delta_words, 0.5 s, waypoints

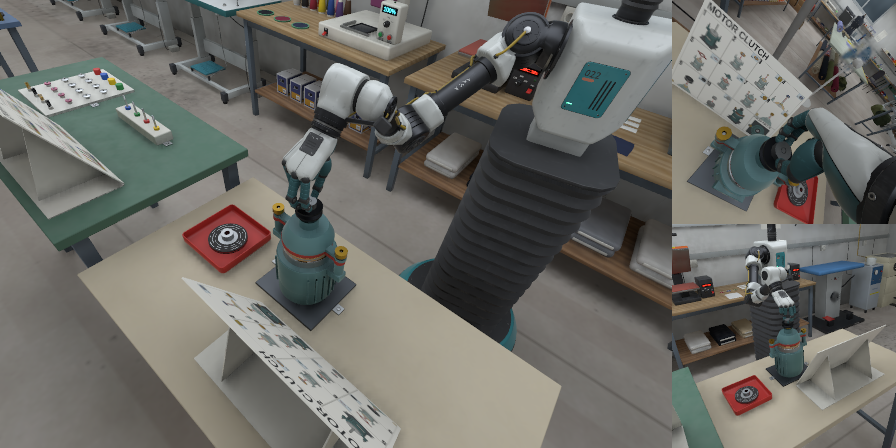R -14 467 520, 0 100 -1, -61 0 -80, 21, tips 9 29 123, 24 64 125, 5 67 125, -10 41 57, -22 41 51. Base. Camera 770, 6 71 70, 100 -8 0

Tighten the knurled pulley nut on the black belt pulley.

R left 2 up 1 away 1 cw 30 close 16t513531487i497486495m500482492r500501499l500501499 B500500500
